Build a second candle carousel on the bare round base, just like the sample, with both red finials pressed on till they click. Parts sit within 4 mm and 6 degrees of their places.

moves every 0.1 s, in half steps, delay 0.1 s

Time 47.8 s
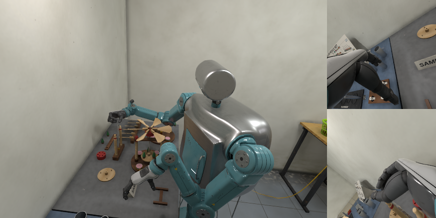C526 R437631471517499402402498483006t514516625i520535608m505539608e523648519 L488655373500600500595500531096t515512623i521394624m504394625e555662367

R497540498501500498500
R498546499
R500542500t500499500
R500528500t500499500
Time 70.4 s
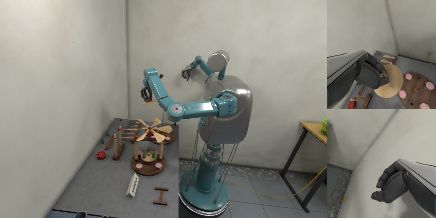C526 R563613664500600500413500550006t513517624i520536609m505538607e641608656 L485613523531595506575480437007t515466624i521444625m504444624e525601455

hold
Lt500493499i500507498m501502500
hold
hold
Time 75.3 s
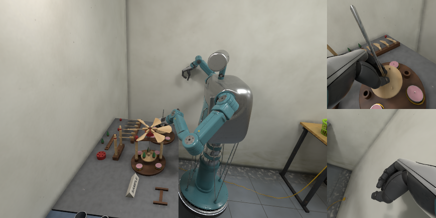C526 R563612664500600500413500550006t513517624i520536609m505538607e641608656 L510673527505591541599500487008t516467624i521444625m505444625e550636433

hold
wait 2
Lt500496499i499503499m500501500
Lt500501500i500501500m500501500
Li500499500m500499500
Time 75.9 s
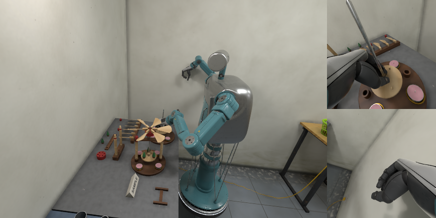C526 R563612664500600500413500550006t513517624i520536609m505538607e642608656 L510674527505591541599500487009t516467624i521443626m504444625e551636433

Lt500501500i500499500m500498500
Lt500502500i500498500m500497500
Lt500503500i500497500m500497500
Lt500507500i500489499m500490500
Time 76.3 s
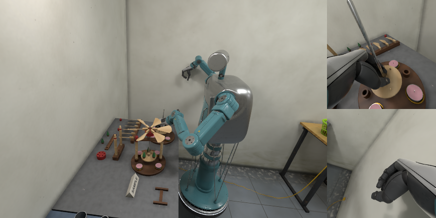C526 R563612664500600500413500550006t513517624i520536609m505538607e642608656 L511674527506591542599500487014t516470624i521441626m504441625e551636433

Lt500504500i500491500
Lt499503500m500494500
hold
hold
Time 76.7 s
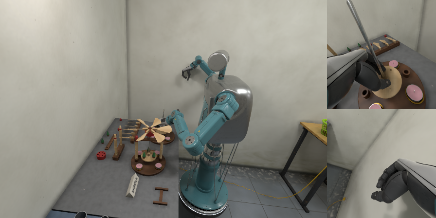C526 R563612664500600500413500550006t513517624i520536609m505538607e642608656 L511674527505591542599500487027t515474624i521432626m504432625e551636433

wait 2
L500486500500498500500t500503500i500497500m500497501
L500472496500494500500
L501470478503492499500m500498500
L504478454504494500500
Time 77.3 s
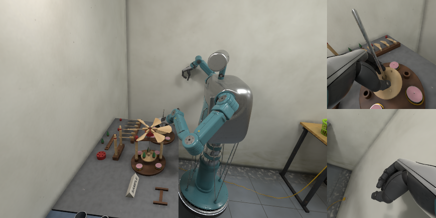C526 R563612664500600500413500550006t513517624i520536609m505538607e642608656 L510670527504591542599500490032t515477624i522429626m504430626e551635431

L502486432506500501500
L504492424508508502500
L512496440510512503500
L521498464509512501500
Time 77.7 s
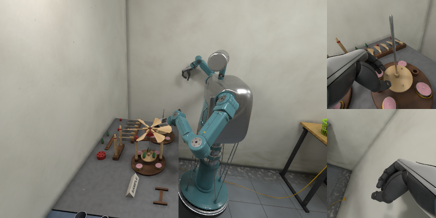C526 R563612664500600500413500550006t513517624i520536609m505538607e642608656 L511667513504588547599502488033t515477624i522429626m504429625e560628416

L532502497507514500500
L542504527505514499500e502504501
L551508555504512498500e486524524
L555506573502512497500
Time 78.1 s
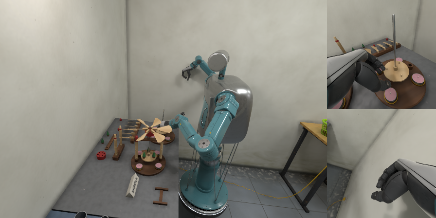C526 R563612664500600500413500550006t513517624i520536609m505538607e642608656 L518667513508586550598503480033t515477624i522429626m504429625e562627414

L555506580502512497500
L553508584500510496500
L550508586500508496500
L547508587499508497500
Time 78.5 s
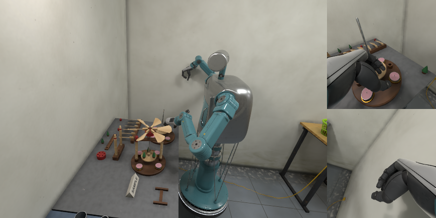C526 R563612664500600500413500550006t513517624i520536609m505538607e641608656 L530669530515585550596500472033t515477624i522429626m504429625e558637426

L543512589498508499500e479542589
L538514591498506499500e481536593
L524518590497504501500
L511522585494504503500
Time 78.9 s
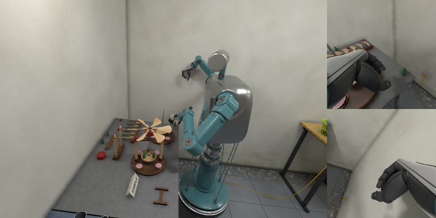C526 R563612664500600500413500550006t513517624i520536609m505538607e641608656 L539671549519585549594498466033t515477624i522429626m504429625e553647445

L496526567493502505500
L482524547494498506500
L486514524
hold
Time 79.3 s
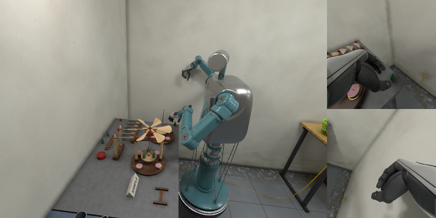C526 R563612664500600500413500550006t513517624i520536609m505538607e641608656 L539676563517588544594500466033t515477624i522429626m504429625e552650461

L500500500
hold
L499504502
L500516507
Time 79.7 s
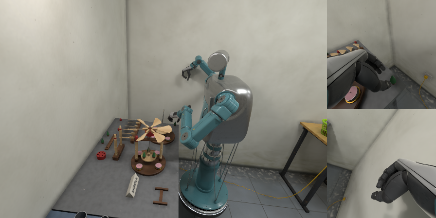C526 R563612664500600500413500550006t513517624i520536609m505538607e641608656 L538677564516588544594500466033t515477624i522429626m504429625e552651462

L505528515e506506510
L508536518e508508514
L506538517e512510516
L508536518e514512515
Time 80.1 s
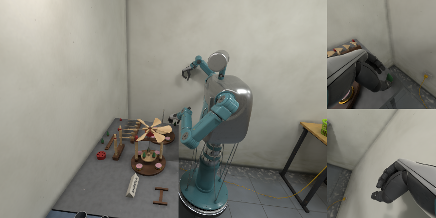C526 R563612664500600500413500550006t513517624i520536609m505538607e641608656 L539683568516588544594500466033t515477624i522429626m504429625e553652464

L506532517e512510516
L504520509
hold
L500500500
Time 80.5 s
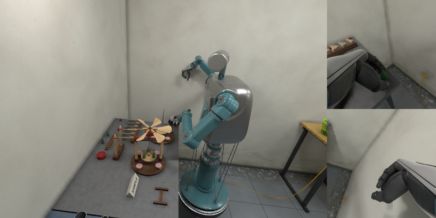C526 R563612664500600500413500550006t513517624i520536609m505538607e641608656 L540689570516588544594500466033t515477624i522429626m504429625e555654467

hold
Lt500496500i500504500m500503500
Lt500494500i500506500m500505500
Li500506500
Lt500495500i500507500m500505500
Lt500496500i500507500m500505500
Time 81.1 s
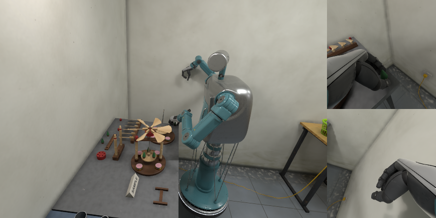C526 R563612664500600500413500550006t513517624i520536609m505538607e641608656 L540689570516588544594500466022t515472624i521435626m504434625e555654467

Lt500496500i500507500m500505500
Lt500495500m500505500
Lt500501500i499501499m500505500
Lt500496499i499505499m500500499
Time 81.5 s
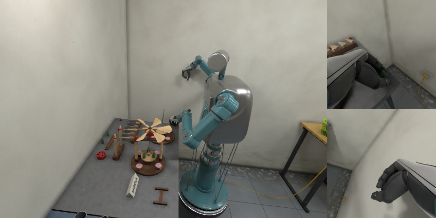C526 R563612664500600500413500550006t513517624i520536609m505538607e641608656 L540689570516588544594500466015t515470625i522440626m504439626e555654467

Lt500495498i499505498m500499499
L500498500498498499500
L499480497498496499500i500504499
L500458493498492499500
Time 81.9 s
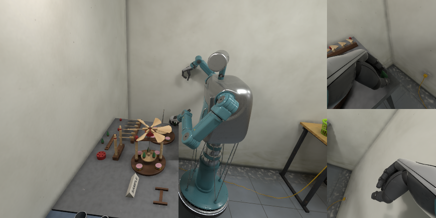C526 R563612664500600500413500550006t513517624i520536609m505538607e641608656 L540689570516588544594500466015t515470624i521441626m504439625e555654467

L496446475495488497500
L493444457491482495500
L488454433488480493500e486486476
L486464416488480493500e487484458
